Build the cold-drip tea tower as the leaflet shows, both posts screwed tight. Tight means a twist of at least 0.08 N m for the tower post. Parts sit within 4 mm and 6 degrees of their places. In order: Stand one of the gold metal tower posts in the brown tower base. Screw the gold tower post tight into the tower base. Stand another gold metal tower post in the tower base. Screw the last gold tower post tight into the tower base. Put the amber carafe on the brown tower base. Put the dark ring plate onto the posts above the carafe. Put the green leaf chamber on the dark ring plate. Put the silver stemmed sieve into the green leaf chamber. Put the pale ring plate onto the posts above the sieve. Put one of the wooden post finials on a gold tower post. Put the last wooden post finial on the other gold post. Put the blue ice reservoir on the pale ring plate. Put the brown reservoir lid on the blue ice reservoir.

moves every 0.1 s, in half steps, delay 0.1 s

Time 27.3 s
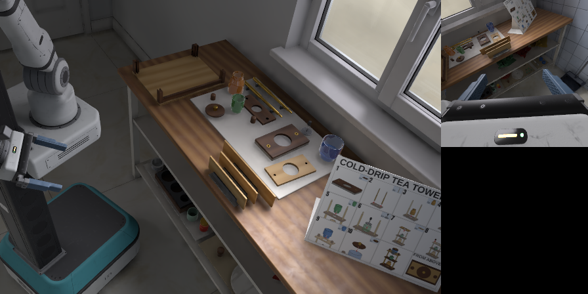C545 R428699418586547519515511402110e384609476

hold
B499500497
B495500488
B490500474
B485501456
B481501440
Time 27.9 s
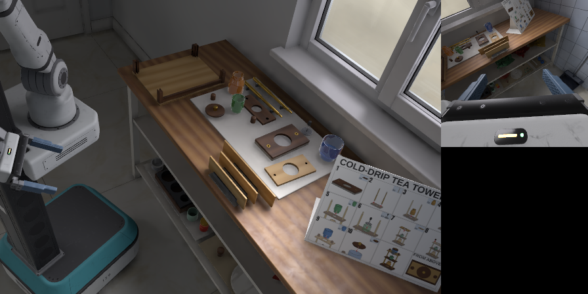C545 R424699415587547517513511401110e383609474

R498500499 B476503425
R496500499 B472505413
B469506404
B468508399
B467511402
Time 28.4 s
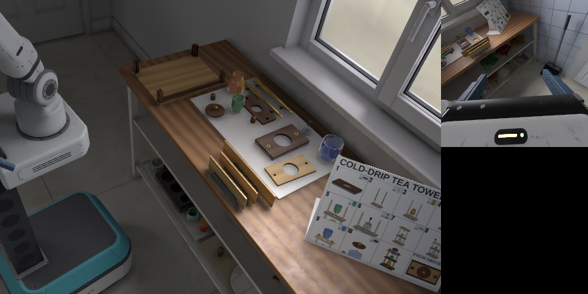C545 R396699396588547496490511401110e370609464

R498500500 B466514409
B467516413
B469519420
B472522430
B477525438
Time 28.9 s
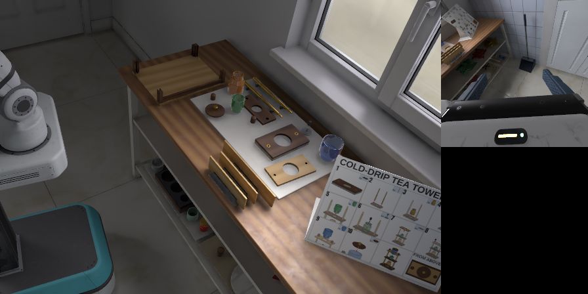C545 R354699380583547470461512409110e349609453

B480528452
B484531468
R503500501 B487532481
R504500500 B491534494
B495535502
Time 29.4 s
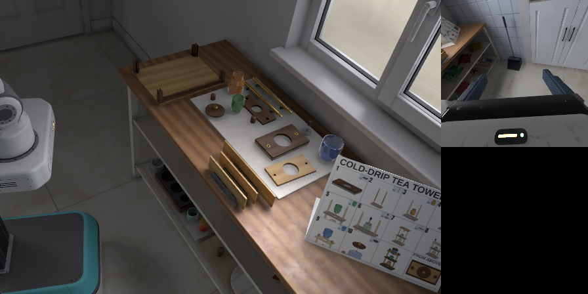C545 R331699377577547457446512416110e337609449

B501535496
B506534477
B511533450
B515531426
R498500501 B518531406
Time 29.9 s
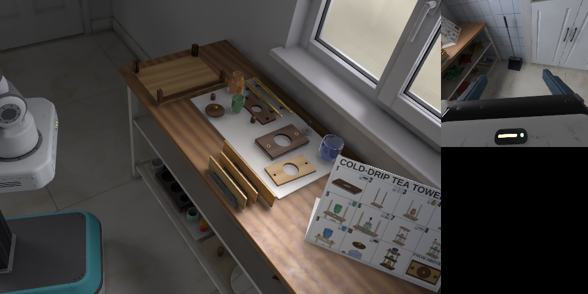C545 R335699378577547457446512416110e340609450

R498500501 B521530390
R498500501500502500500 B523530378
R498500501 B526530368
B526531363
B526532362
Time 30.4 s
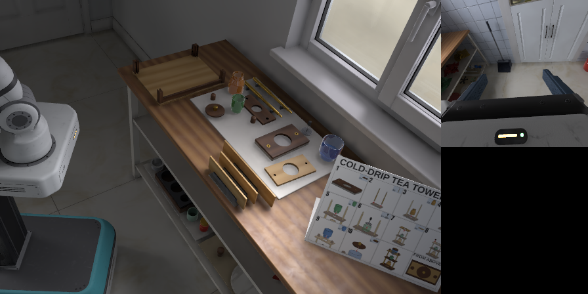C545 R326699384565547440429512431110e347609453

R498500501 B526533360
B525533360
B522536368
B520536375
B518536383
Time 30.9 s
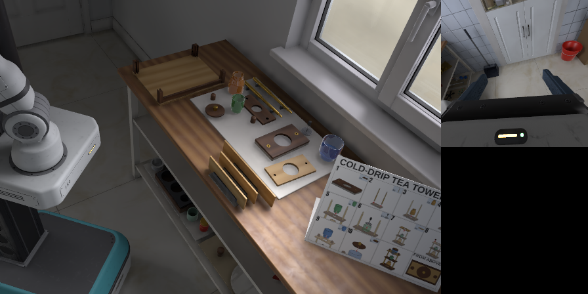C545 R314699394547547425413511452110e354609454

B514539398
B510540413
R500500500 B507541430
hold
R501500498500498500500 B503543477
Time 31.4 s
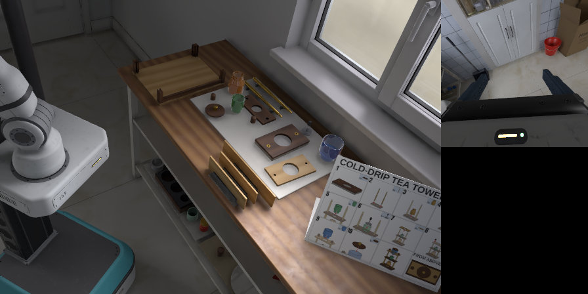C545 R305699404532547418405512470110e355609456

B505543504
R505500496 B509544523
B514542527
B518541534
B521540546
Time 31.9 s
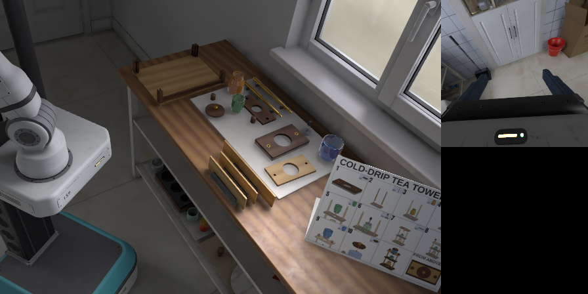C545 R312699400537547420407512464110e358609455

B523538554
R501500498 B526537562
B528535573
B530533581
B530530583
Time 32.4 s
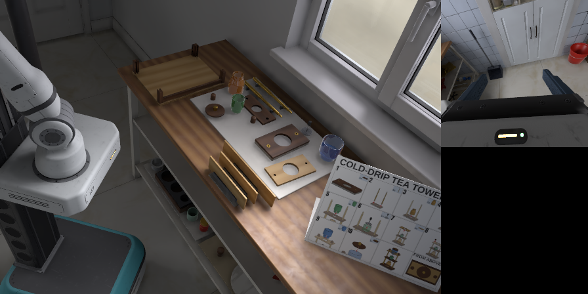C545 R340699385553547429417511445110e372609449

R499500499 B531528590
B531527594
R503498500 B529522592
B528520591
B528520595
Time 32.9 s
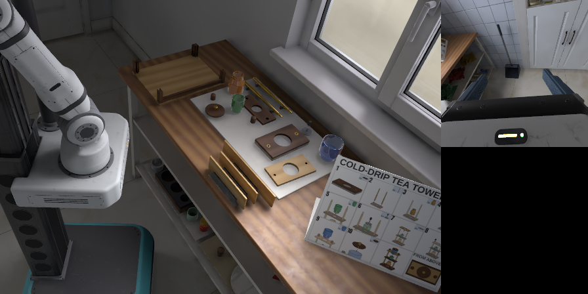C545 R381699374571547448436512424110e394609445

B525515588
B523512581
B524514579
B521510569
R498500498 B517505555
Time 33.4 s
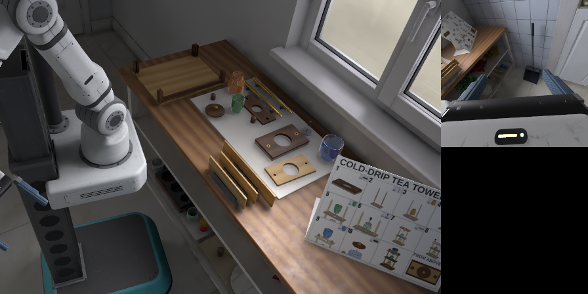C545 R424698377583547471462511408110e414609447

B515506554
B512505550
B509503541
B507503536
B505503526
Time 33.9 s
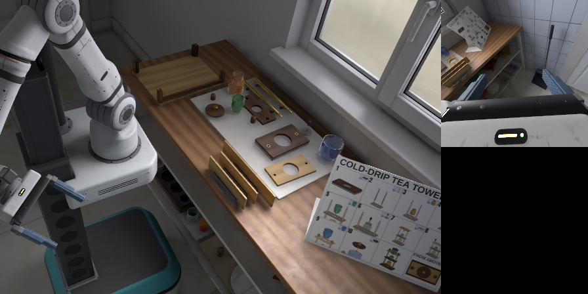C545 R443699380587547484476512404110e425609450

B501501514
R496502496
hold
hold
hold
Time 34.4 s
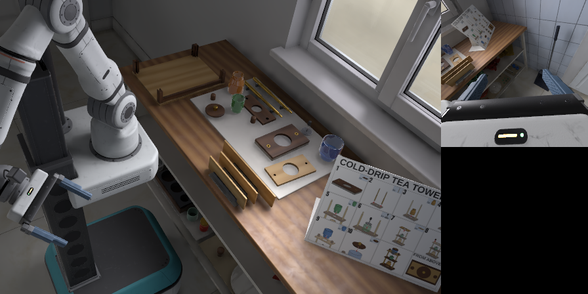C545 R446699381587547486478511403110e427609451

hold
hold
hold
R514506508498496500460 B500500500
R531516519498490500460
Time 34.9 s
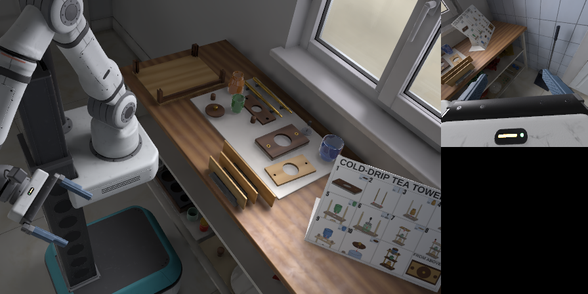C545 R446699381587547486478511403110e427609451

R555528534496480498460
R575538548494474498460
R588544558492468496460
R594544563492464496460
R592540567492462496460
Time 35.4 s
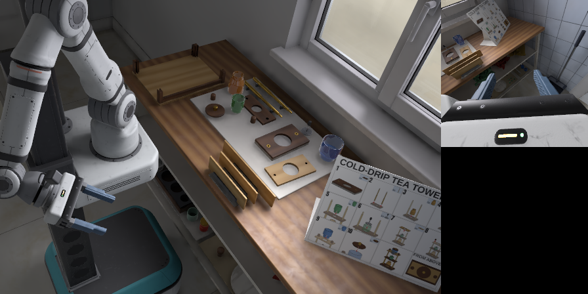C545 R463707392589545502499507400071e430610448

R590536570490462498464
R588532574490460498500
R584530576490460496500
R580528576490460496500
R576526580490460496500
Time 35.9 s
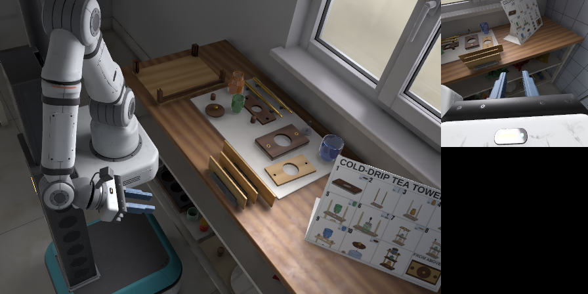C545 R485716410585544528532498405031e438611443

R574524584490460496500
R572522586492460496500
R569522590492460496500
R569522594490460496500
R565522598490462496500
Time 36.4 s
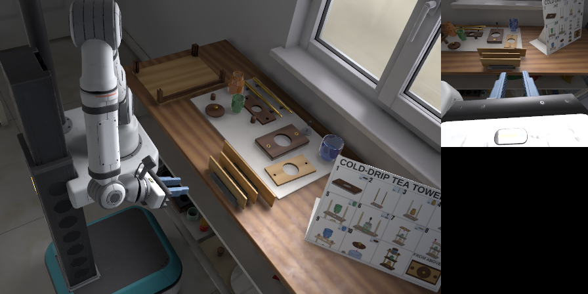C545 R503722432573545552562489422031e451612441

R563522600490464498500
R559522602492464498500
R557522604492464496500
R555524605492466496500
R553524605492468496500
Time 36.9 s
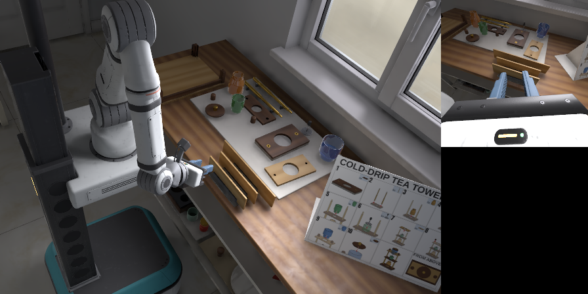C545 R518728458554548569583482447031e466613445

R553524605492470498500
R551524605492470498500
R551524605494470498500
R549524605494472496500
R549524605494474496500
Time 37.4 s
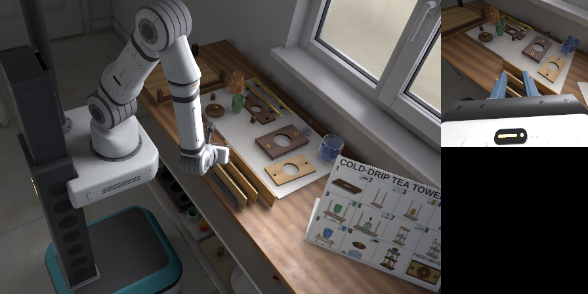C545 R530734484535552578594478473031e483615454

R547524607494474498500
R547524607494474498500
R547526605494474498500
R547526605494476496500
R549526605494476496500
